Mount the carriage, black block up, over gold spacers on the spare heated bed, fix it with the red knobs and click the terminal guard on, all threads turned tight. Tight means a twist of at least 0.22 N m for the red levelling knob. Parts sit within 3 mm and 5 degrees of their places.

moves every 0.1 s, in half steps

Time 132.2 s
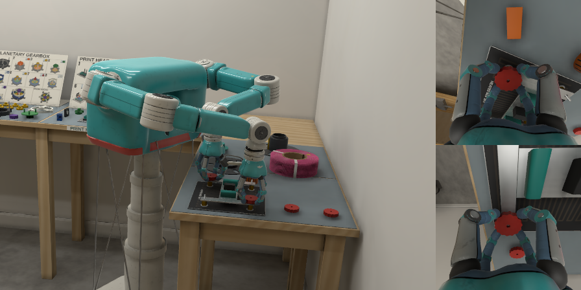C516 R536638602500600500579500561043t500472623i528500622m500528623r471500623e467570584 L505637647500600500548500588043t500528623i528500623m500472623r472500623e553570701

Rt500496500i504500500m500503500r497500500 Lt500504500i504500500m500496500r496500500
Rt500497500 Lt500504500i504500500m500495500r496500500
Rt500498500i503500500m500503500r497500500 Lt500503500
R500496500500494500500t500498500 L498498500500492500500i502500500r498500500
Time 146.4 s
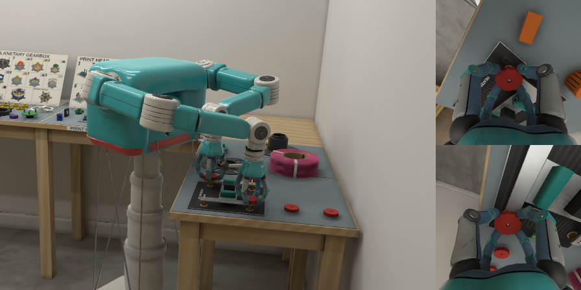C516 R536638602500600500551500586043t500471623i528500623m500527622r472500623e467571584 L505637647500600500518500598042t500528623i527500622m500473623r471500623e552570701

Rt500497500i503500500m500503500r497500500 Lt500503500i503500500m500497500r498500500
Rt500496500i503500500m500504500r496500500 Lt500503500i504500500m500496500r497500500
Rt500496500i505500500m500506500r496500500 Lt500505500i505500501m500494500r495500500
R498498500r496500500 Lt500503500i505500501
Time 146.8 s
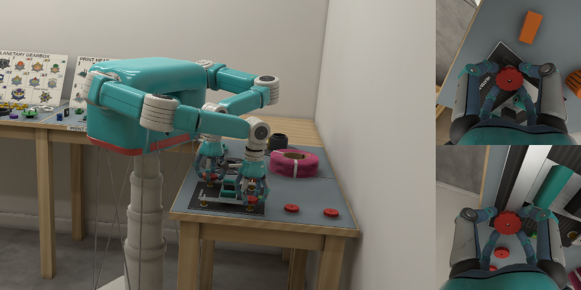C516 R536638602500600500551500586052t500466623i532500623m500532622r468500623e467571584 L505637647500600500519500598051t500533623i531500623m500468623r467500623e552570701

Lt500502500m500496500
Ri502500500m500502500
R498496500 L500496502
R496486499498492500500 L500488502496500499500i501500500
R494474497496480499500t500497500i504500500m500504500r497500500 L497476504490500498500
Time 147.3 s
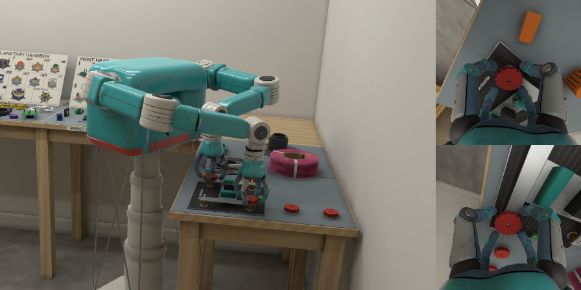C516 R536637602500600500550500587055t500466623i534500623m500534622r466500623e467570584 L505637647500600499519501598055t500534623i534500623m500465623r465500623e553570701

R488458490494458497500 L497456504478500498500
R479446480490436496500 L499440506470500497500
R469444468487420496500m500501500 L499432508466500496500
R461450457484412497500 L498432510465500494500
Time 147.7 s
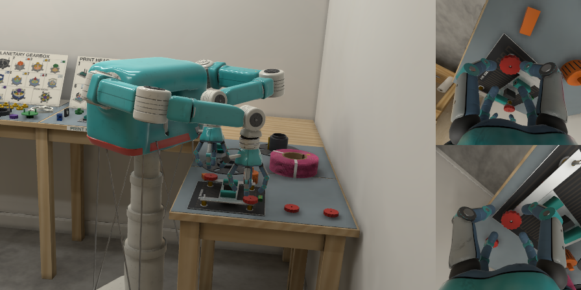C516 R533629599503600495516504599061t500463623i537500623m500537622r463500623e461564579 L505627648502598482519518597055t500534623i534500623m500465623r465500623e558563707

R454458450484410501500 L498438514465498494500
R450466447481410503500 L497450518468500497500
R448472445479408505500 L497470516476500498500
R449476443479408507500 L496488512484500497500
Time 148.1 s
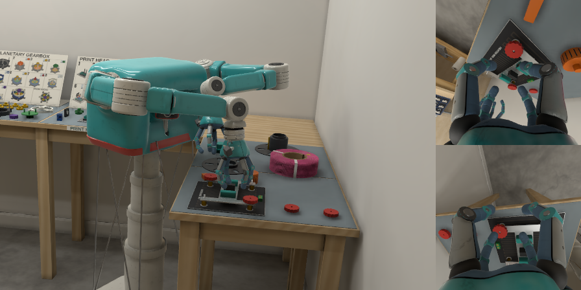C516 R522620586510598485443518580061t500463623i538500623m500537622r463500623e448558571 L505615650505590456520542589055t500534623i534500623m500465623r465500623e562559714

R449480443478412509500e433476475 L497496506
R449484443476412510500e433476479
R447484442474410512500
R447486440473410514500
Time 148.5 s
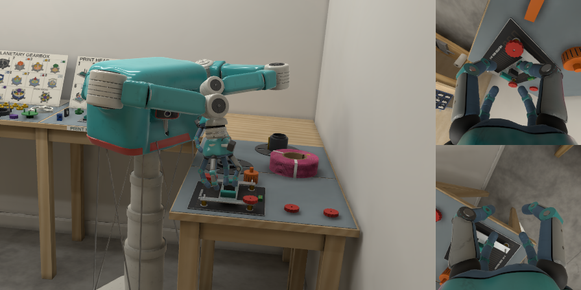C516 R511617573516596477405521523061t500463623i538500623m500537622r463500623e433553566 L505615651505589454520544587055t500534623i534500623m500465623r465500623e562559715

R447488440473414516500
R447492442471414517500
R447492442468414519500
R447494440468414521500
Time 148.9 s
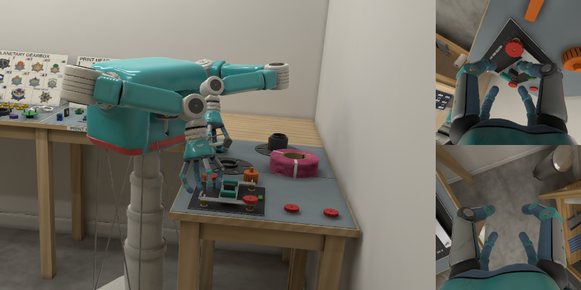C516 R499615559521593469410507457061t500463623i538500623m500537622r463500623e417551564 L505615651505589454520544587055t500534623i534500623m500465623r465500623e562559715

R447496440468416523500e433484503
R449498443466418523500
R451500443465422525500
R454504450467428525500
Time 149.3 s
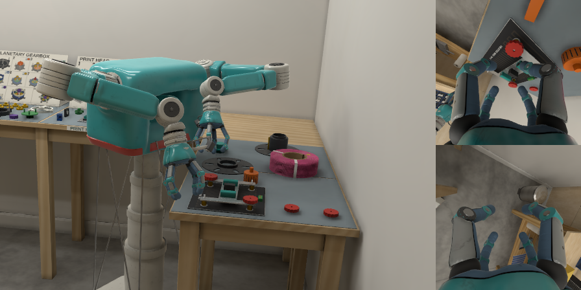C516 R488615546527588462452478415061t500463623i538500623m500537622r463500623e404549566 L505615651505589454520544587055t500534623i534500623m500465623r465500623e562559715

R466504462474446520500
R479504478484468511500
R489500490491484505500
hold
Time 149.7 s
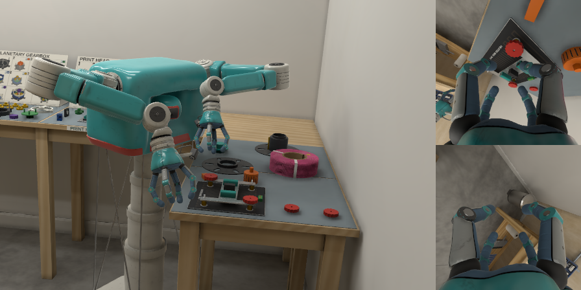C516 R483616540530586458481463409061t500463623i538500623m500537622r463500623e398549567 L505615651505589454520544587055t500534623i534500623m500465623r465500623e562559715

hold
R500498502
B500500501
B500500506
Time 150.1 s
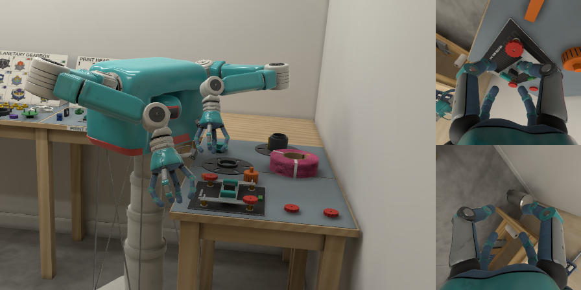C516 R483616540530586458481463409061t500463623i538500623m500537622r463500623e398549567 L505615651505589454520544587055t500534623i534500623m500465623r465500623e562559715

B500500516
B499500530
R502496502 B499501541
L500498502 B499502550
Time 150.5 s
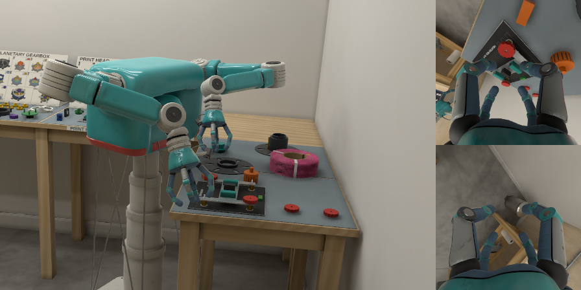C516 R497616544534586461489463408061t500463623i538500623m500537622r463500623e408549563 L509614656510589455512544589055t500534623i534500623m500465623r465500623e561559723

R504498501500500502500 B499503558
L502498502 B499505566
B499507571
R500498500 B499509574
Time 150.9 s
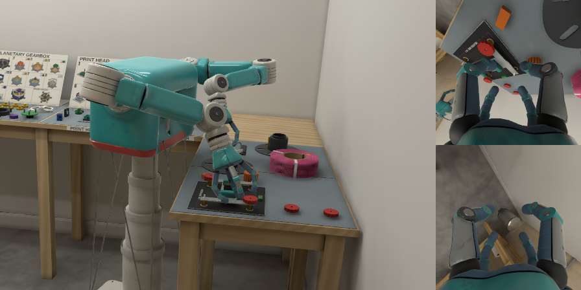C516 R523616554539586467505462408061t500463623i538500623m500537622r463500623e435549557 L515615667517589457496544590055t500534623i534500623m500465623r465500623e554559744

B498511577
B498513576
B498516573
B497519568
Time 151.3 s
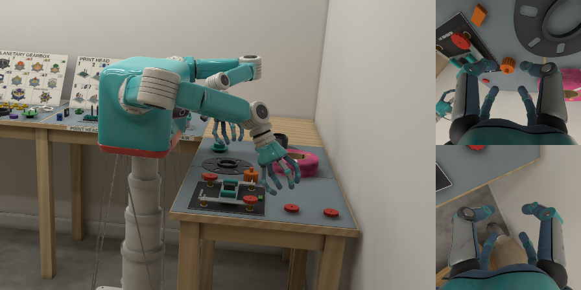C516 R560616577546586479529462412061t500463623i538500623m500537622r463500623e469549556 L522615684528589463473544586055t500534623i534500623m500465623r465500623e541559766

R500498500 B496521560
B496524556
B497526552
B498528544
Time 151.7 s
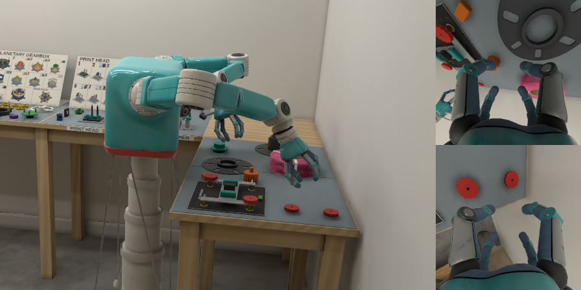C516 R575616593549586485541462417061t500463623i538500623m500537622r463500623e492549560 L523615693533589467462544581055t500534623i534500623m500465623r465500623e529559779

B499529533
R496498497 B500530522
R494496497
hold
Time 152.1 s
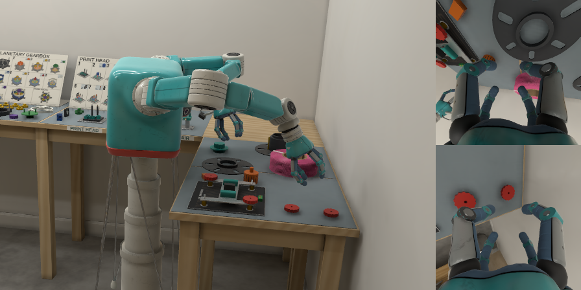C516 R580616599550586488546462419061t500463623i538500623m500537622r463500623e499549562 L523615697534589469457544579055t500534623i534500623m500465623r465500623e524559783

R496496499
hold
hold
hold
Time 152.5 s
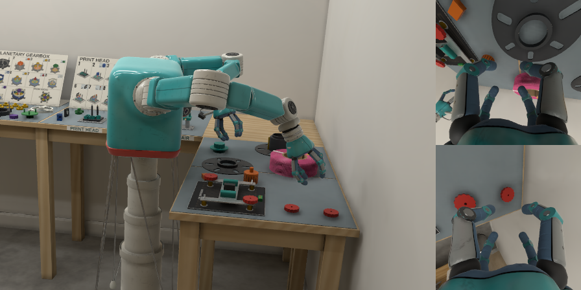C516 R581616601550586488547462420061t500463623i538500623m500537622r463500623e500549563 L523615698535589469456544578055t500534623i534500623m500465623r465500623e523559784

hold
hold
hold
hold
